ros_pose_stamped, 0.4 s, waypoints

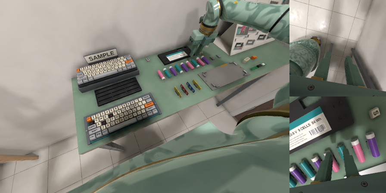R 521 -486 57, 0 1 -100, -21 -98 -1, 23. L 340 452 121, 0 0 -100, 100 1 0, 30. Base. Head -24 60. Camera 177 -27 441, 46 -20 -87, -40 -92 0
right_pose: {position: {x: 0.5208, y: -0.4856, z: 0.0575}, orientation: {x: -0.994, y: 0.107, z: 0.003, w: 0.004}}
right_gripper: {position: 0.0230}
left_pose: {position: {x: 0.3400, y: 0.4521, z: 0.1209}, orientation: {x: 0.702, y: 0.712, z: 0.000, w: 0.001}}
left_gripper: {position: 0.0300}
base: {forward: 0.0000, left: 0.0000, turn_left: 0.000}
head: {pan: -0.414, tilt: 1.050}

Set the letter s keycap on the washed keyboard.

right_pose: {position: {x: 0.5496, y: -0.5812, z: 0.0443}, orientation: {x: -1.000, y: -0.012, z: -0.001, w: 0.001}}
left_pose: {position: {x: 0.3401, y: 0.4521, z: 0.1208}, orientation: {x: 0.702, y: 0.712, z: 0.000, w: 0.001}}
base: {forward: 0.0000, left: 0.0002, turn_left: 0.000}
head: {pan: -0.413, tilt: 1.048}
